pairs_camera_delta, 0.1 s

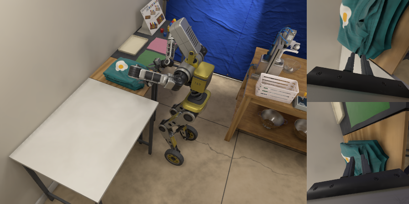R -25 -322 2040, -76 4 65, 46 74 50, 19. L -120 -178 1902, -77 6 63, 45 75 48, 19. Base. Camera 1385, 4 -68 -73

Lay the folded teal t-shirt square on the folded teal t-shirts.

R: position x=-1 y=-4 z=-2 rotation rx=-0.7 ry=+0.1 rz=-0.9 | L: position x=-1 y=-3 z=-3 rotation rx=+0.0 ry=+1.0 rz=-1.0 | base forward=+0 left=+0 turn_left=+0.0
